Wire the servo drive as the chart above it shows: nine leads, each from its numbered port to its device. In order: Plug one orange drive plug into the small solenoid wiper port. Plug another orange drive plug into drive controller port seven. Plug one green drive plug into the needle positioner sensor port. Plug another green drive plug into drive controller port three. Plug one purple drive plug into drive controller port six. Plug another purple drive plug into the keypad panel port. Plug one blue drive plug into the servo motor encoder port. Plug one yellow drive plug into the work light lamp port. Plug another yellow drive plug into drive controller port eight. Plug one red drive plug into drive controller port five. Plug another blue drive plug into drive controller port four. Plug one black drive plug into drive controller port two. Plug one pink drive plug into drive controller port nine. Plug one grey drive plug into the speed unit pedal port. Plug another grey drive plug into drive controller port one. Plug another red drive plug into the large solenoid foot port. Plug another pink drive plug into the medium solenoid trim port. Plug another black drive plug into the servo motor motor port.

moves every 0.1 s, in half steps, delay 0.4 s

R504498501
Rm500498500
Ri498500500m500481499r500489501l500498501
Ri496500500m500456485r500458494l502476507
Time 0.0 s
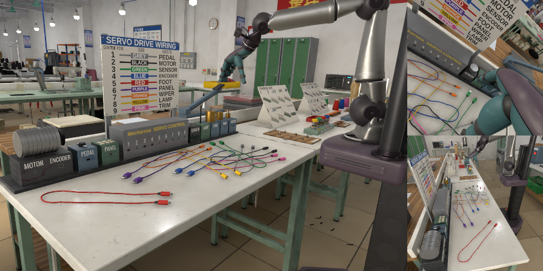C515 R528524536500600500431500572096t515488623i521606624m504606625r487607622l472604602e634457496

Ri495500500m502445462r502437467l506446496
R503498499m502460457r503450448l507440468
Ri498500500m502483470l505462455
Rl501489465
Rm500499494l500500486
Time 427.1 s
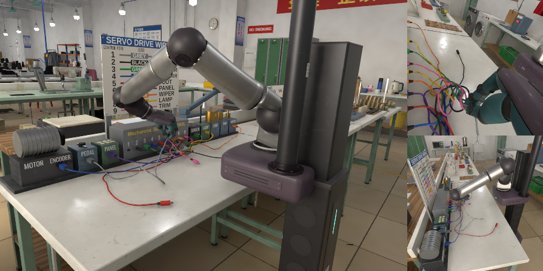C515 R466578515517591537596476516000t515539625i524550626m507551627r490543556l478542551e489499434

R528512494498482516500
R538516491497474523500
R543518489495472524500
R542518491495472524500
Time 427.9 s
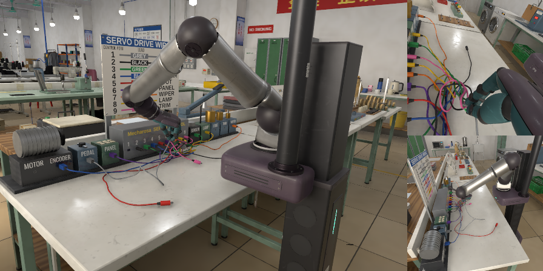C515 R470580513503593537595486529000t515539625i524550626m507551627r490543556l478542551e496492430

R561524494487472499500
R561522494487474495500
R561522494488474493500
R560522496488474491500
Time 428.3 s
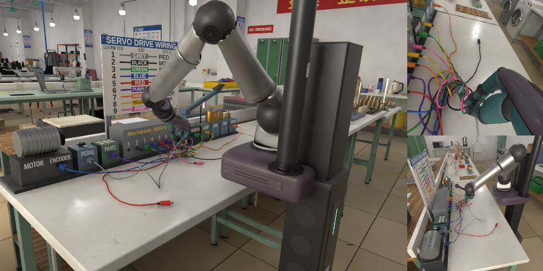C515 R477584512486594532589498545000t515539625i524550626m507551627r490543556l478542551e506484428

R560524496488474491500
R560522496489476489500
R558522495491478490500
R542514497492484493500
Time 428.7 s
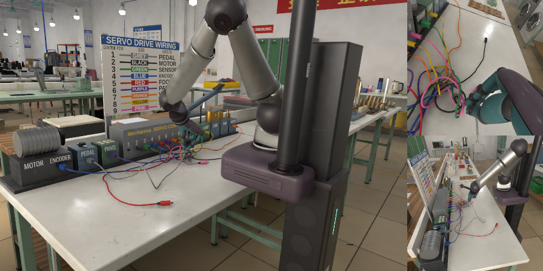C515 R486588511484596523581500558000t515539625i524549625m507551627r490543556l478542551e512478430

R524508499
hold
hold
hold
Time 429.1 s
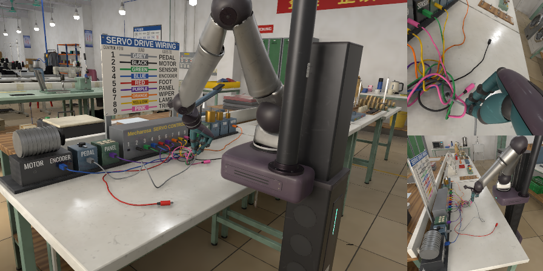C515 R497592510487598514571500570000t515539625i524549625m507551627r490543556l478542551e516475432

hold
hold
hold
R501498503
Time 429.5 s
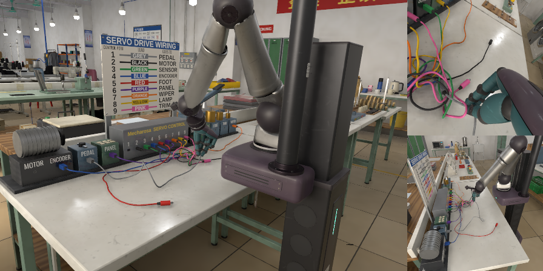C515 R499593510488599512569500572000t515539625i524549625m507551627r490543556l478542551e516475432

hold
hold
hold
R504512500506504507500
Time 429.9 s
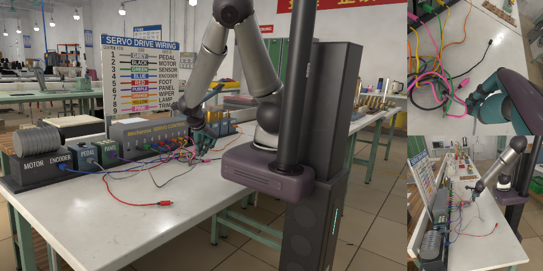C515 R499593510488599512569500572000t515539625i524549625m507551627r490543556l478542551e516475432

R507522499513508512500
R510532497516512515500
R510534497517514516500
R509534499517514517500
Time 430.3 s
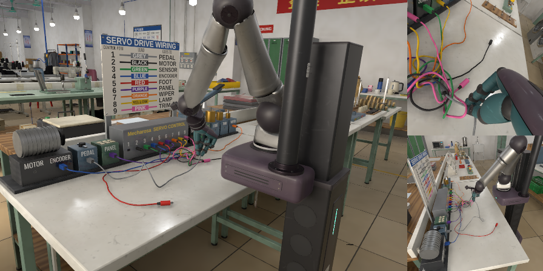C515 R499593510487598512569500572000t515539625i524549625m507551627r490543556l478542551e516475432

R509532499517514516500
R509524499513510512500
hold
hold
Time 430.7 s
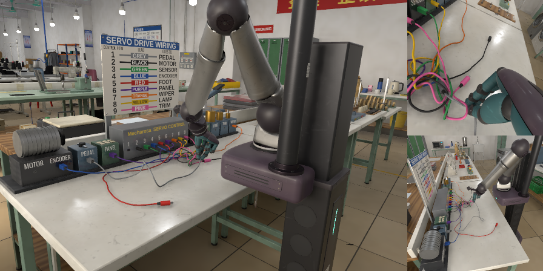C515 R499598510481596522574500567000t515539625i524549625m507551627r490543556l478542551e510483424

hold
hold
hold
hold
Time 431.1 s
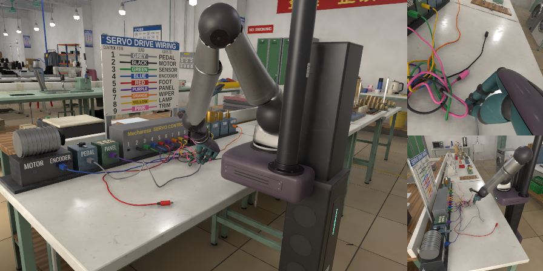C515 R500601510476593529577500563000t515539625i524549625m507551627r490543556l478542551e508488420

hold
hold
hold
hold
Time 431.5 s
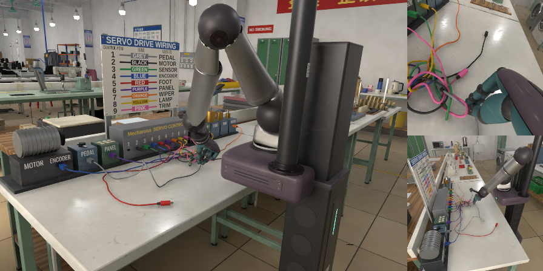C515 R500601510476593529578500563000t515539625i524549625m507551627r490543556l478542551e508488420

hold
Rt501513496i499497499m499495497r500500501l500500501
Rt501503498i500505500m500503498r500500504l500500503
Rt500494499i500510501m500510499r500499506l500499505
Rt500492499i500508499m500510499r500498508l501498506
Rt501492499i501515499m500509500l501498505
Ri501510499m500503500r500499503
Rt500499500i500505500r500500501
Rl500500501
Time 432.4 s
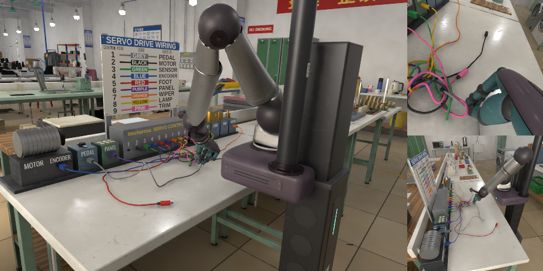C515 R500601510476593529578500563000t514538625i523551626m507555625r490542560l478541554e508488420

Rr500500501
R502498501i500499500
R506494496
R511486489
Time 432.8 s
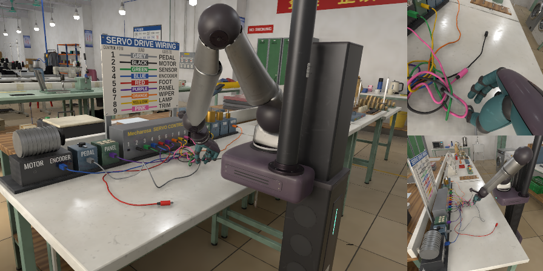C515 R500601510476593529578500563018t515530624i524564626m507563625r490541565l479539559e508488420

R512472486495504496500
R511454489490508494500
R507442494487512490500
R503438499485514490500
R502452501487512490500
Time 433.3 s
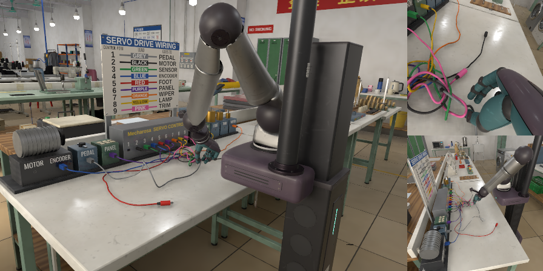C515 R501600509476593529578500563017t515531624i523562625m507563625r490541566l478539560e511486420

hold
hold
hold
hold
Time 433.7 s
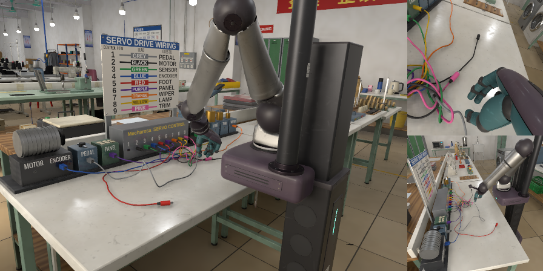C515 R502592507482595524581500559016t515531624i523562625m507563625r490541566l478539560e517478424

hold
Rt500497501i500505501m500498499
Rt500486503i499518503m499488489
Rt499471502i496532502m499482471
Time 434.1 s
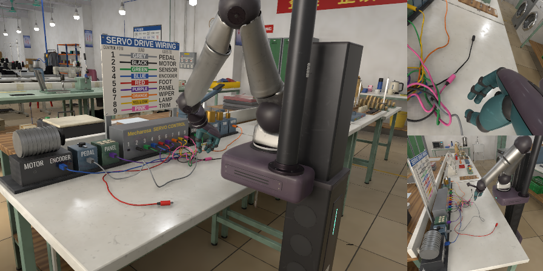C515 R502589507485597521583500556016t515531624i523562625m507563625r490541566l478539560e519475427

Rt500464498i493535497m499484459
Rt500471496i493524495m501493467
hold
Rm501499494
Rm500501495
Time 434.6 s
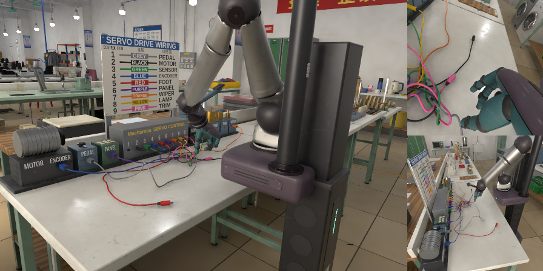C515 R502589507485597521583500556050t514504627i520594628m505544595r490541566l478539560e519476427

Rt500506501i499497501
R499498504498504499500t500509501i499495501
R493498508496510499500t500508501i500495501
R488498513494514498500t500506500i500494500
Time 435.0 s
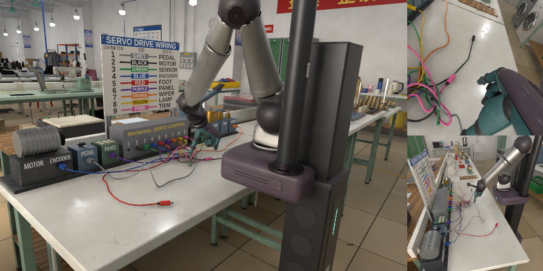C515 R502589507485597521583500556071t515488623i515605624m506542577r490541566l478539560e519476427

R486498514494516498500t500505500i500494500
R488496514495516496500t500505500i500494500
R488496514495516496500t500506500i500494500
R488496514493516497500t500506500i500494500
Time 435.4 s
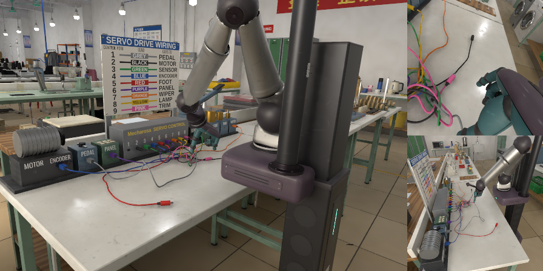C515 R501589508486597521584500554060t515497624i515599625m506544574r490541566l478539560e518476428

R488498514493516497500t500505500i500494500
R488498514493516497500t500505500i500494500
R488496513494516498500t500505500i500494500
R488496513494516498500t500505500i500494500
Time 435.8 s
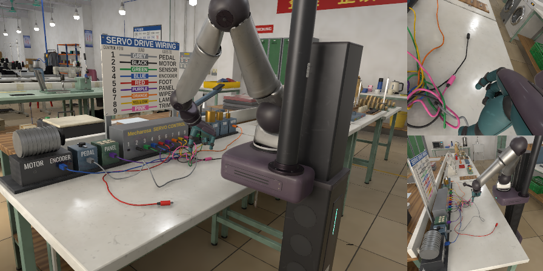C515 R499589510491598519589500546049t515504624i515591625m506544574r490541566l478539560e514477431

R490496513494516500500t500504500i500495500
R490496515492516499500t500504500i500495500
R490496515492516499500t500503500i500495500
R488498514493516497500t500503500i500495500
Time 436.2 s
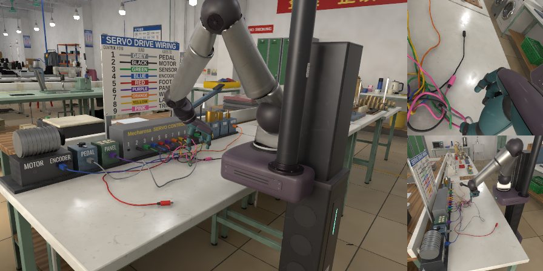C515 R497588512494599516593500536037t515511624i515582625m506544574r490541566l478539560e508479436

R488498514494516498500t500504500i500495500
R488498514494516500500t500504500i500495500
R490496513494516500500t500504500i500495500
R490496513492516499500t500504500i500495500
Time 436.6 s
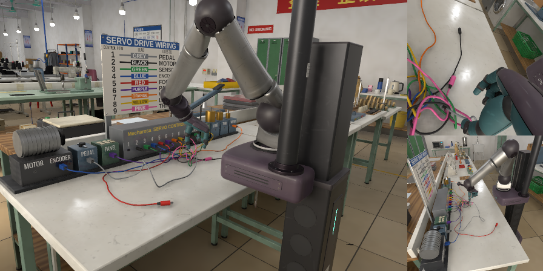C515 R495588515497599512596500527030t515515624i515576625m506544574r490541566l478539560e504480440

R488496514492516499500t500504500i500495500
R490496515492516499500t500504500i500495500
R490496515494518500500t500504500i500495500
R490496513494516500500t500504500i500495500
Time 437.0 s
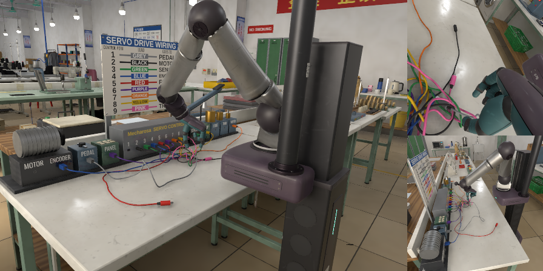C515 R492587517498600509598500518023t515519624i515570625m506543574r490541566l478539560e500482444

R488498513493516501500t500504500i500495500
R488498513493516501500t500504500i500495500
R490498515493516501500t500505500i500495500
R493498512494512500500t500505500i501495500
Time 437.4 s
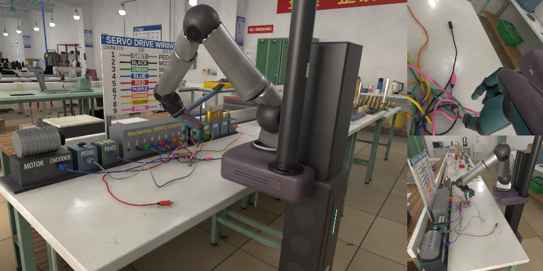C515 R490587519500600505600500510016t515523624i515565625m506543574r490541566l478539560e497483447

Rt500505500i501496500
Rt500505500
Rt500505500i500499500
Rt500505500
